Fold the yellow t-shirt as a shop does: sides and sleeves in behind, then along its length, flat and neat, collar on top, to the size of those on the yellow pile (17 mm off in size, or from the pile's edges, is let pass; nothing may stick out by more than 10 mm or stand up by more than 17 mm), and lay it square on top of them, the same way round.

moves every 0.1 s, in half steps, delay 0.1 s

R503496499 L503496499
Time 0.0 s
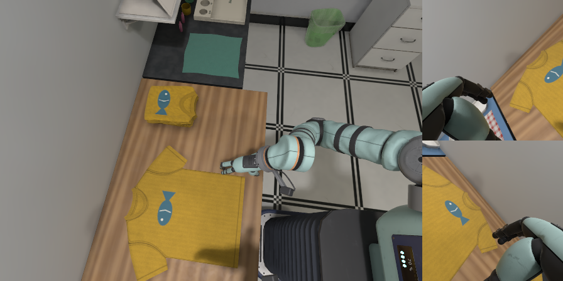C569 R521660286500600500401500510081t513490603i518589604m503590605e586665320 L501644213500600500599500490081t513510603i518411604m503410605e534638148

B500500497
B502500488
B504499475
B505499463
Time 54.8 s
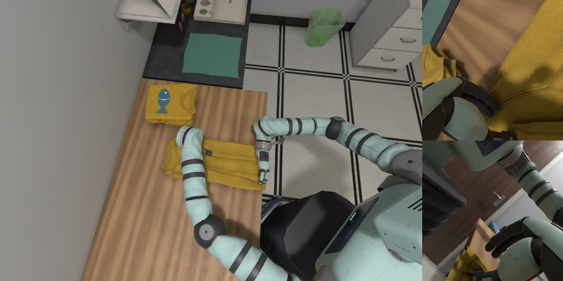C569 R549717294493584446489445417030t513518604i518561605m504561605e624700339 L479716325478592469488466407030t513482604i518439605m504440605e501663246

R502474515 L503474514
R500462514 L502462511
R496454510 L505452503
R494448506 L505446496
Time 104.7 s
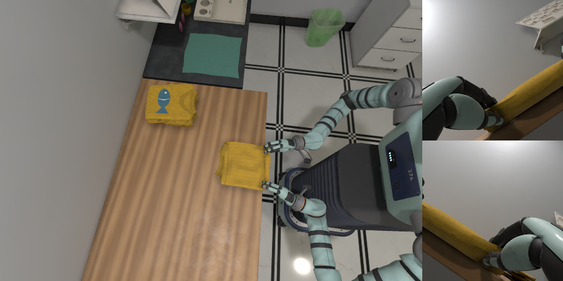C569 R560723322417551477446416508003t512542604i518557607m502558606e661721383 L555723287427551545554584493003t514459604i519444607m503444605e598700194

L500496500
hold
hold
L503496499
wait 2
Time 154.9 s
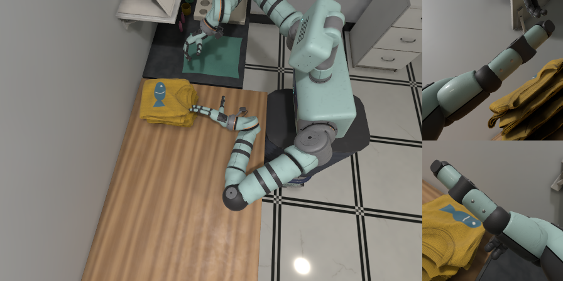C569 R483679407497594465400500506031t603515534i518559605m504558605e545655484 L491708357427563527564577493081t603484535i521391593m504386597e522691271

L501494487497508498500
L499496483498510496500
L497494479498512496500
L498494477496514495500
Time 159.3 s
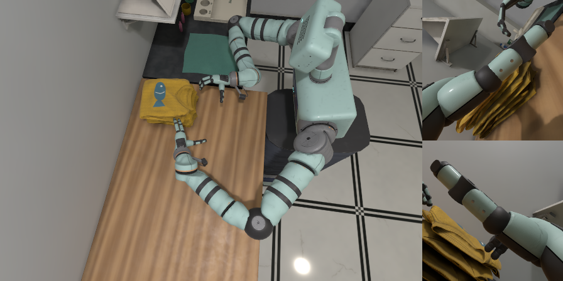C569 R493704387426566487433426507031t603515534i518559605m504558605e531693465 L467714335475586544515548414081t603484535i521391593m504385597e536676251

R506508494501500506500e495502492 L503498507
R503504495502500504500 L502500504
hold
R502498501
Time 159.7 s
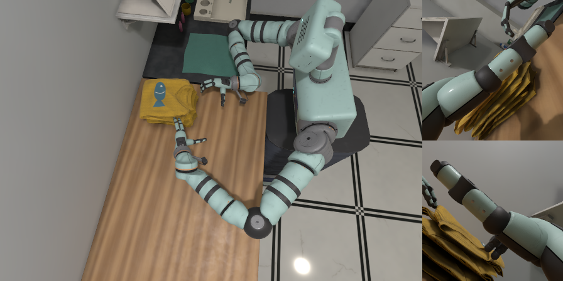C569 R494707385423563488437423506031t603515534i518559605m504558605e531695463 L467714336475586544515548414081t603484535i521391593m504385597e535677251

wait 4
L503496502
L502496504
hold
hold
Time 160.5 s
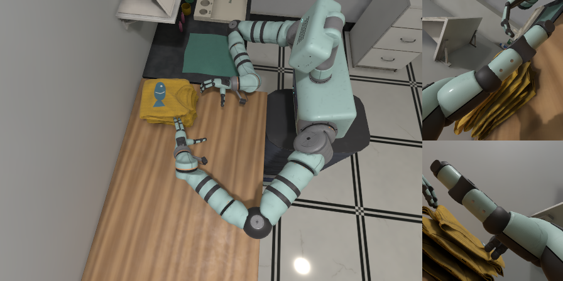C569 R494707385423563488436423506031t603515534i518559605m504558605e531695463 L467714337475586544515548414081t603484535i521391593m504385597e535677251

hold
R502498501 L503496502501500498500
L503498502501502498500
L502500501500504496500
L502502501502504494500
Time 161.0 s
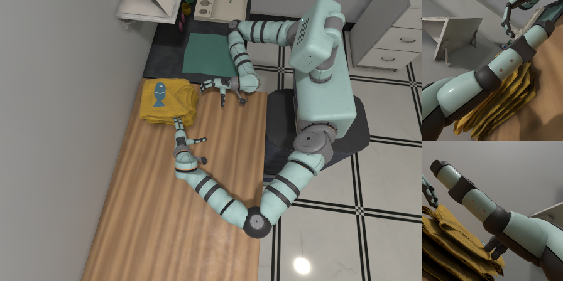C569 R494707385423563488436423506031t603515534i518559605m504558605e531695463 L467714337476586545515549414081t603484535i521391593m504385597e535677251

L502502501503502495500
L502500501503502495500
L502500504502504494500
L501502506502504494500
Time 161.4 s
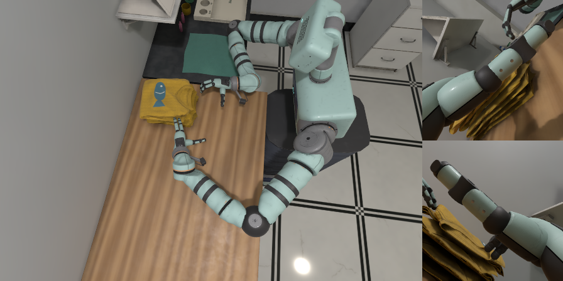C569 R494707385423563488436423506031t603515534i518559605m504558605e531695463 L467715337481586547515549414081t603484535i521391593m504385597e534678252

L503504507502504494500
L503504507503502495500
L504504512504502498500
L506502520503502499500
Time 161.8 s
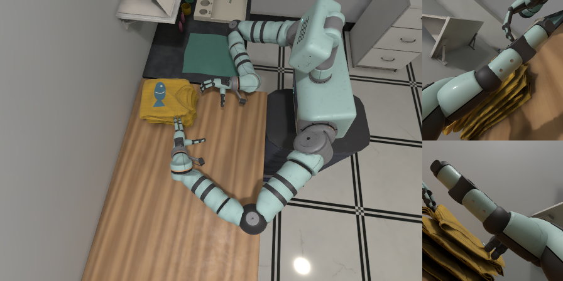C569 R494707385423563488436423506031t603515534i518559605m504558605e531695463 L467717338487586549515550415081t603484535i521391593m504385597e533680254

L505500522503500499500
L504500519
L506500513502500501500
L504498509
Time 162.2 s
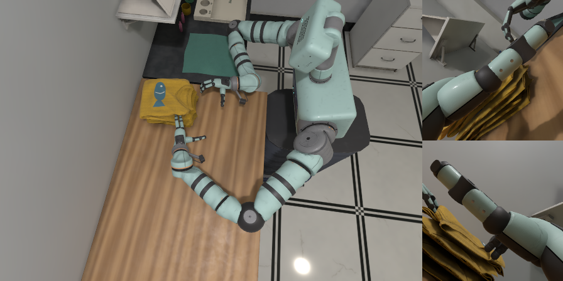C569 R494707385423563488436423506031t603515534i518559605m504558605e531695463 L468718342488585550515552416081t603484535i521391593m504385597e531682255

hold
hold
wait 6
L502498504
L504498505
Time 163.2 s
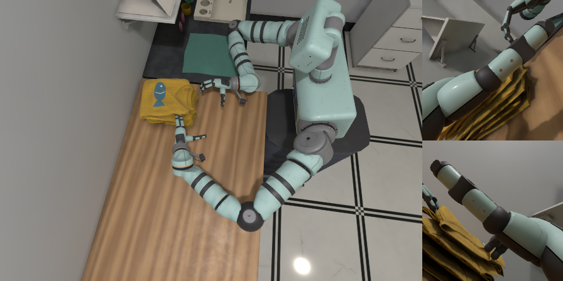C569 R494707385423563488436423506031t603515534i518559605m504558605e531695463 L468718343487585551515552416081t603484535i520391592m504385597e531682256

L505498508502500501500
L504500509
L504500509
L504498509500500500500
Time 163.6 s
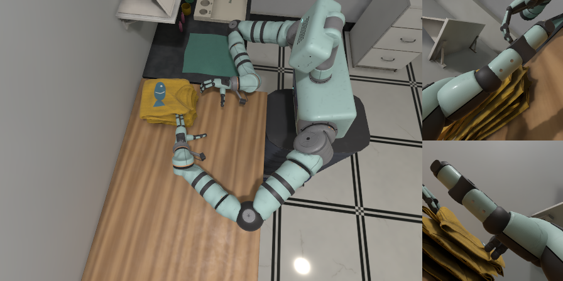C569 R494707385423563488436423506031t603515534i518559605m504558605e531695463 L469718345487584552514553417081t603484535i520390592m503385597e531683256

L504498509
L504498509501502498500
L504498509
L504498509
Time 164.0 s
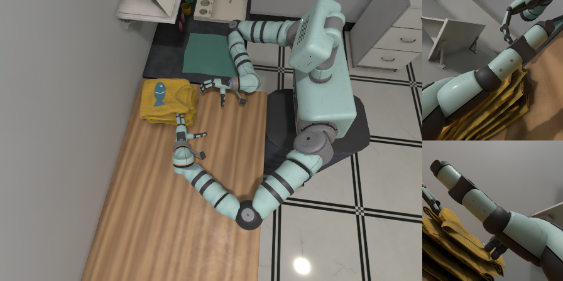C569 R494707385423563488436423506031t603515534i518559605m504558605e531695463 L469719346488584553514554417081t603484535i520390592m503385597e530684257

L504496509
L504496509
L505498508
L504498505
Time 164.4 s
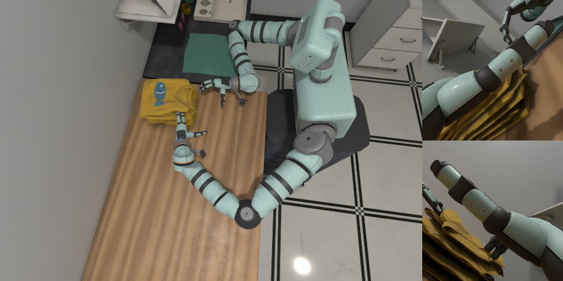C569 R494707385423563488436423506031t603515534i518559605m504558605e531695463 L469718348488584553514554417081t603484535i520390592m503385597e530684258

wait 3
L503498502
L505498503499498502500
L507498504500498504500
L508498505500498504500
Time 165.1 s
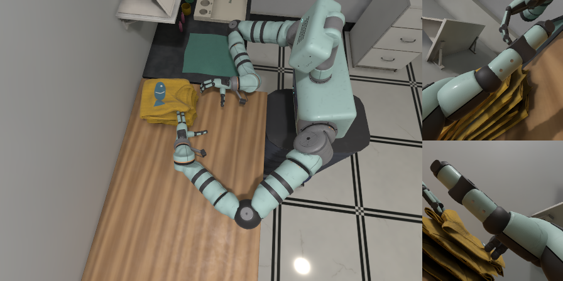C569 R494707385423563488436423506031t603515534i518559605m504558605e531695463 L470718349487584553515554417081t603484535i520390592m503385597e530684257

L508496505498498503500
L508496505498498503500
L508498505500498504500
L508498505500498504500
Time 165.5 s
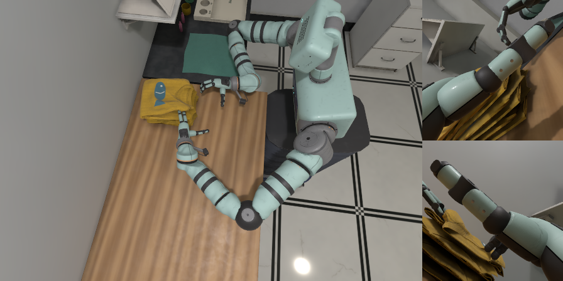C569 R494707385423563488436423506031t603515534i518559605m504558605e531695463 L471719349484584552515554417081t603484535i520390592m503385597e531683256

L508496505498498506500
L508496505
L508496505498498503500
L507498504498496503500
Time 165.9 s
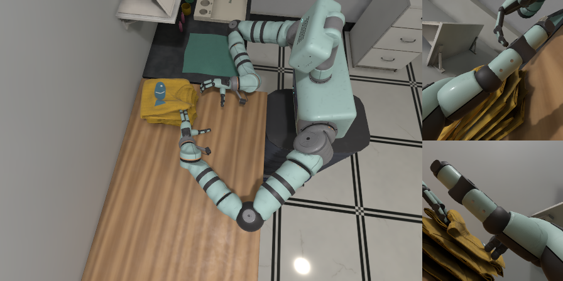C569 R494707385423563488436423506031t603515534i518559605m504558605e531695463 L472719350480583551514554417081t603484535i520390592m503385597e531682255

L507498504
L505496503501500503500
hold
L503498502
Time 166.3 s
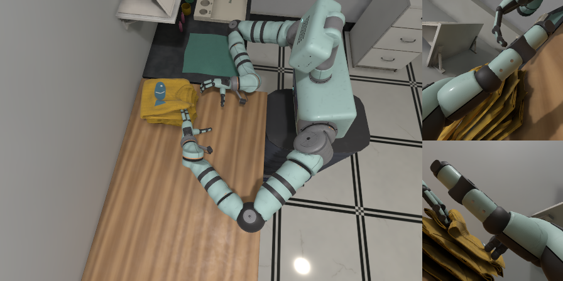C569 R494707385423563488436423506031t603515534i518559605m504558605e531695463 L473718351478583551515554417081t603484535i520390592m503385597e532682255

hold
hold
hold
L502492501498502496500
L503488499497504493500
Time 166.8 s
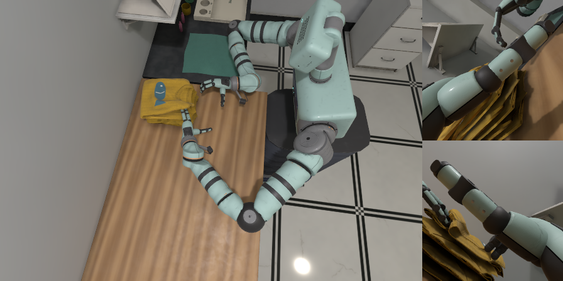C569 R494707385423563488436423506031t603515534i518559605m504558605e531695463 L473719351478583551514554417081t603484535i520390592m503385597e532682255

L501486498498506492500
L500486496499506490500
L500488493498504492500
L500490488
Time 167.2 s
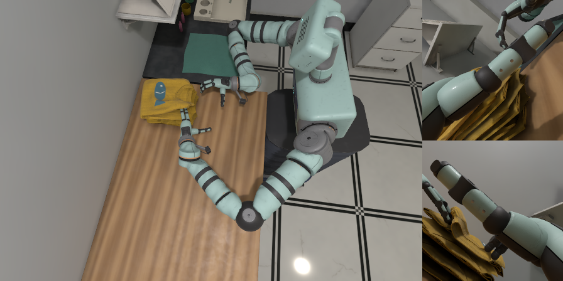C569 R494707385423563488436423506031t603515534i518559605m504558605e531695463 L473716350486585551515552416081t603484535i520390592m503385597e531680256

L501492484497500501500
L500492481
L500492481497500501500
L500494481496500500500
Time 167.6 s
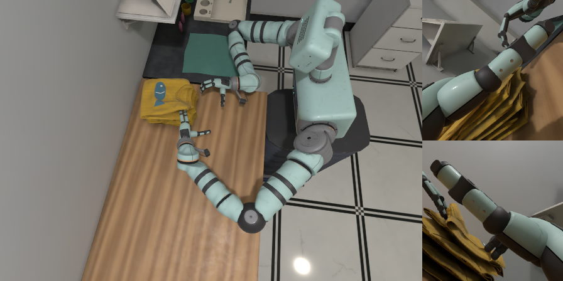C569 R494707385423563488436423506031t603515534i518559605m504558605e531695463 L473715345486586549515551415081t603484535i520390592m504385597e532678254

L499492478
L499490478496498502500
L500492481494498501500
L500490481
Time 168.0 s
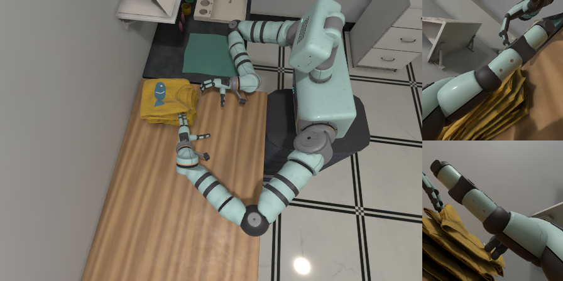C569 R494707385423563488436423506031t603515534i518559605m504558605e531695463 L472714341485588546515548414081t603484535i520390592m504385597e534676252

L501488484497500501500
L500486488496500500500
L501484491496500500500
L502480494494500501500
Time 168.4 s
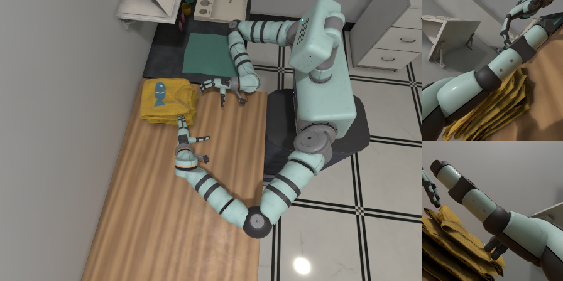C569 R494707385423563488436423506031t603515534i518559605m504558605e531695463 L472712338486589544515546412081t603484535i520390592m504385597e535674251

L502482497
L503486499
hold
hold
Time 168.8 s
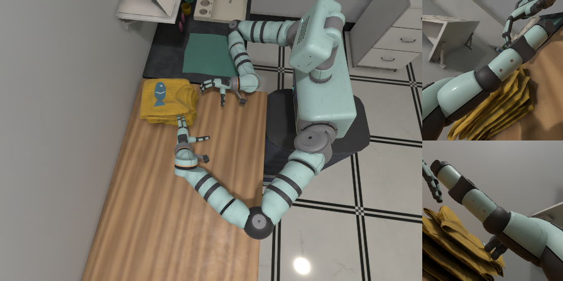C569 R494707385423563488436423506031t603515534i518559605m504558605e531695463 L472709337485589542515544412081t603484535i520390592m504385597e535671251

L502496501
hold
Ri500507500m500507500
Ri500520500m500516500
Ri499520500m500522502
Ri500522498m500522501
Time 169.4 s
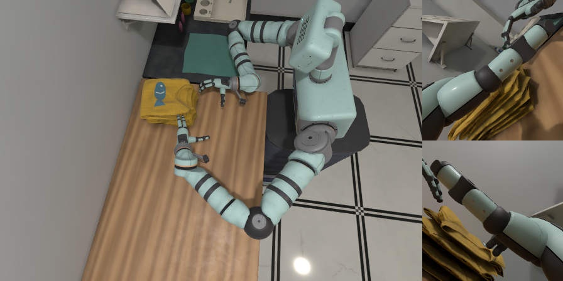C569 R494707385423563488436423506046t603515534i518575606m503572606e531695463 L472709337485589542515544412081t603484535i520390592m504385597e535671251

Ri501521495m500522498
Ri502521493m500522495
Ri502520490m500522493
Ri502516491m500517494
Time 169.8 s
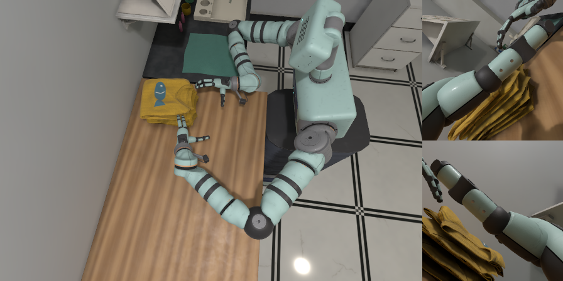C569 R494707385423563488436423506069t603515534i519597600m503596604e531695463 L472709337485589542515544412081t603484535i520390592m504385597e535671251

Rm500512496
Rm500508497
Rm500506498
hold
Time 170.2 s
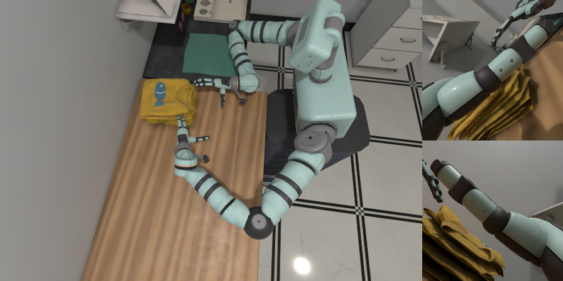C569 R494707385423563488436423506081t603515534i521610593m503612598e531695463 L472709337485589542515544412081t603484535i520390592m504385597e535671251

hold
R503496507500498500500 L504496500500498500500
R502496511501496498500 L506494502500496500500
R503494514501492498500 L509492501499494502500
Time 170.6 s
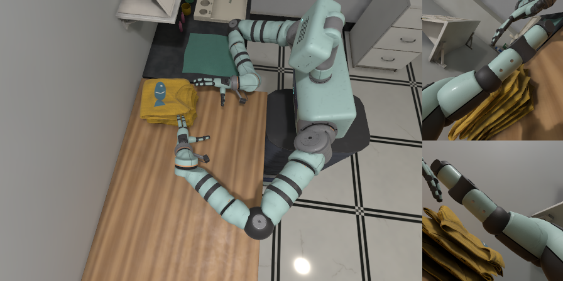C569 R494707386423563487436423505081t603515534i521610593m503614597e531695464 L472709337485589542516544412081t603484535i520390592m504385597e535671251

R503494518502490497500 L509492501501494503500
R503494521503488495500 L511492502502492501500
R503498521502486494500e519458541 L512492500502492501500
R506500513502484489500e556540550 L512492500503490502500
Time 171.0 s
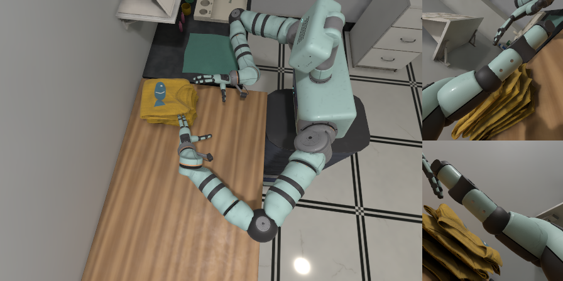C569 R494707390427566481433426498081t603515534i521610593m503614597e534685473 L474708336481589542521545413081t603484535i520390592m504385597e538669249

R503496521503484492500e603624554 L512492503503490502500
R500492531505484496500e619640537 L514490504502488501500
R497492538506484499500e612616517 L516490505502488501500
R497494538503486499500e584558520 L515490502503486502500
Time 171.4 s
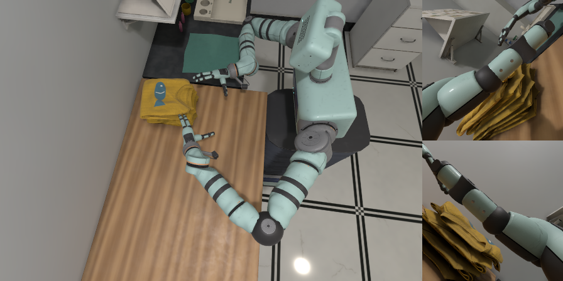C569 R494706395434571475430430486081t603515534i521610593m503614597e556710480 L476707337476588541528547416081t603484535i520390592m504385597e541666247

R499496532504486498500e551500532 L517492503503486502500
R499494528504484498500e528464539 L517492503503486502500
R497494527506484499500e521448542 L519492507505486503500
R495498527507484497500 L519494515506486502500
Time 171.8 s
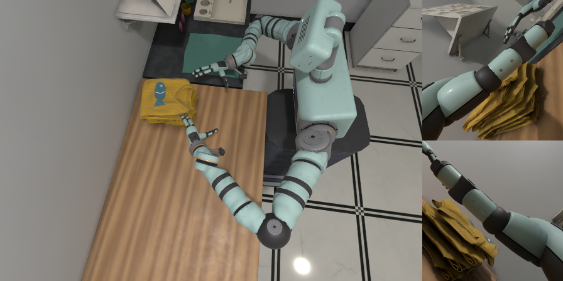C569 R494706401438573470431432477081t603515534i521610593m503614597e564708486 L479706337471586541536550421081t603484535i520390592m504385597e543661246

R492498528508482498500 L518490509504484500500
R491498530507482500500 L520492506506484502500
R489498529507484500500 L518494505506484502500
R486500526508482498500 L516498508507484500500
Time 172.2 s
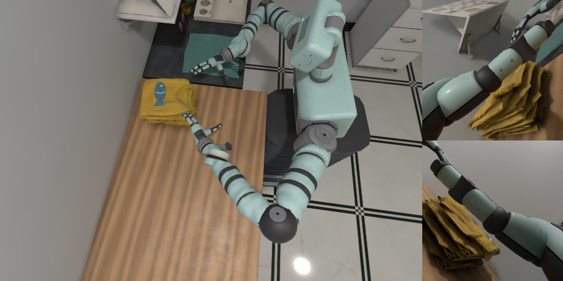C569 R492706407443575467434434464081t603515534i521610593m503614597e568694494 L482705340465584542544554428081t603484535i520390592m504385597e542645250

R482498524508482498500 L517498511510484499500
R482498524508482498500 L518498516510486499500
R482500524510482499500 L519498519509486501500
R483498523510482499500 L517496522509486501500e480506513
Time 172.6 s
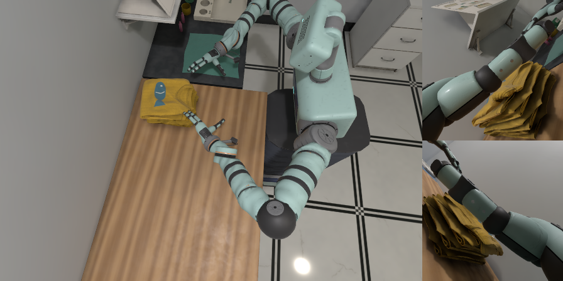C569 R488707412449578465439438450081t603515534i521610593m503614597e570682498 L485705342460581544552559438081t603484535i520390592m504385597e540642253

R483498520507482500500 L517496522510486499500e479514510
R485500516507482500500 L517496522512486500500e476518511
R486500515507484500500 L515496521512486500500e474518515
R486502515506486499500 L515498521512486500500
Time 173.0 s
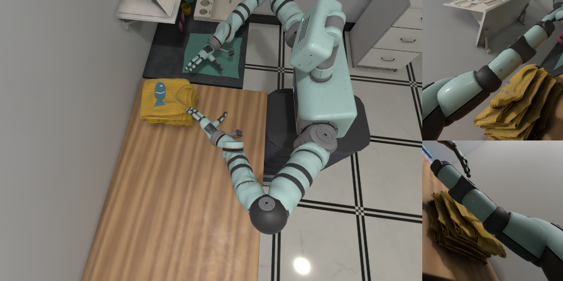C569 R484707417454581463448442438081t603515534i521610593m503614597e567666497 L489704348455577545559564451081t603484535i520390592m504385597e535644256

R483504515504486500500 L510498521511486502500
R481504514503486499500 L509498520508486503500
R484504514504486500500 L509500520505488503500
R485506512504484500500 L509498520504488505500
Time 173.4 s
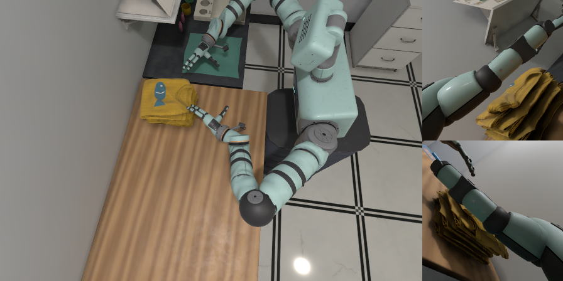C569 R479709421458582460455443431081t603515534i521610593m503614597e562657494 L490704353449574545563567461081t603484535i520390592m504385597e529648261

R485508512504484500500 L510498518504488505500e469516530
R484508511504486500500 L508500517504490505500e471518531
R485508509504486500500e468492482 L507500519504490505500e472524530
R489508507504486500500 L507500519504488505500e471528531
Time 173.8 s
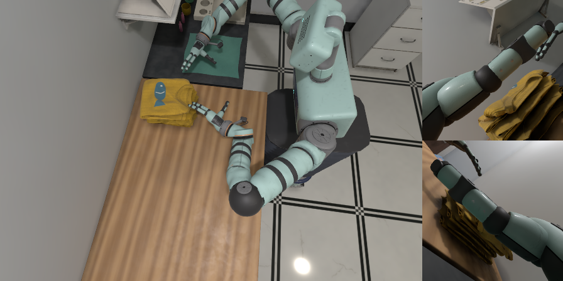C569 R476711423463583458464445425081t603515534i521610593m503614597e556655491 L492705357443571542564570468081t603484535i520390592m504385597e523653267

R492508505504484500500 L507500519504488505500e472530532
R495508504504486500500 L507502519505490503500e476534530
R497506501504488500500 L506500516507490504500e480534528
R498508499 L506502516504490505500e482540524
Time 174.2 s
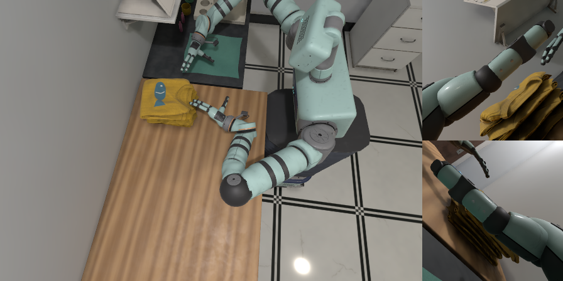C569 R474714425467584457472447420081t603515534i521610593m503614597e553655489 L492706360438568540564573476081t603484535i520390592m504385597e518658272

R499506497 L505500515502490504500e486542522
R500506496 L506502513502492504500e489542517
R502504494 L505500510504494505500e494542513
R502504494 L504500509505494503500e495538511
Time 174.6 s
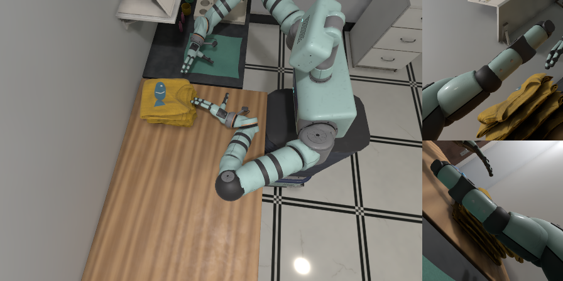C569 R474716424468584456473448419081t603515534i521610593m503614597e551656488 L493706364433565537563575482081t603484535i520390592m504385597e515669277

R502504494 L505500508503494502500e497536512
R502502494 L505500508501494503500e497534508
R502500494 L503500507501496503500e500528507
R502500494 L504500505502498501500
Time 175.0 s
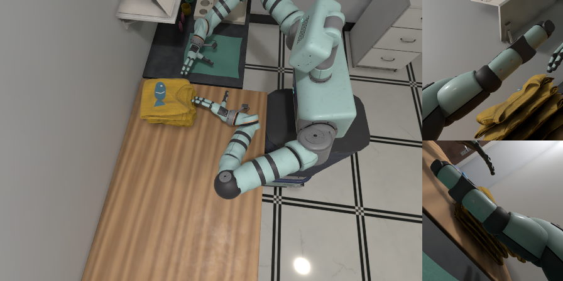C569 R474717423468584457473448419081t603515534i521610593m503614597e550657488 L493707366431563535563577486081t603484535i520390592m504385597e515677279

R502500497 L503498502502498501500
hold
hold
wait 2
R502496497
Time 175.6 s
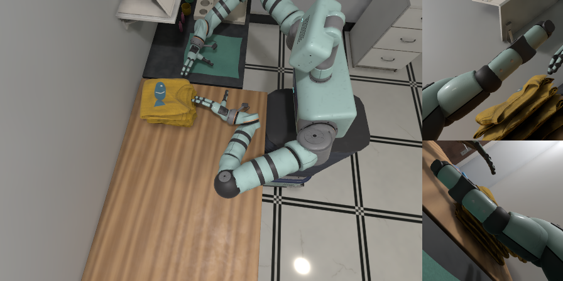C569 R474718423468584456473448419081t603515534i521610593m503614597e550657488 L493707366430563535563577487081t603484535i520390592m504385597e514678280

hold
R502496497 L502498497
hold
hold
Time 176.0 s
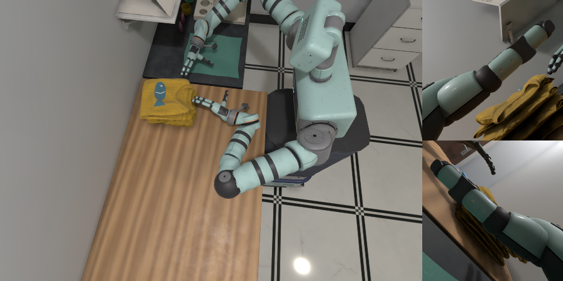C569 R474717422468584456473448419081t603515534i521610593m503614597e550657488 L493707366430563535563577487081t603484535i520390592m504385597e515678280

hold
R502500497499498497500
R500502496497494493500
R500504493495492490500
R499506490494490487500
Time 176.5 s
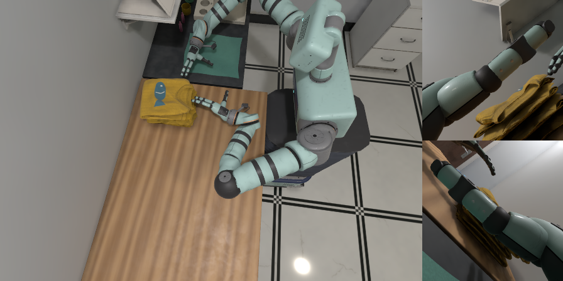C569 R474719421473584453474447419081t603515534i521610593m503614597e547658486 L494707366430563535563577487081t603484535i520390592m504385597e515678280

R499504490494492487500
R500502488493492489500
R500500488
R500498488
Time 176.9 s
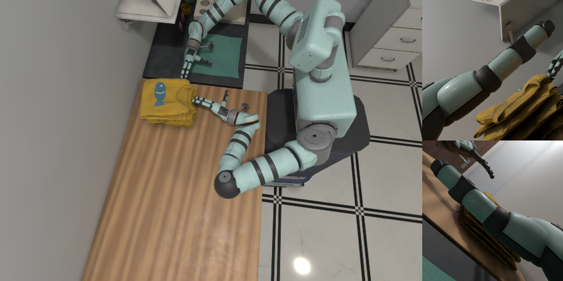C569 R473720419483584448474446420081t603515534i521610593m503614597e544659484 L493707366430563535563577487081t603484535i520390592m504385597e515678280

R500496488498500499500
R500496488
R502498489
R502496489
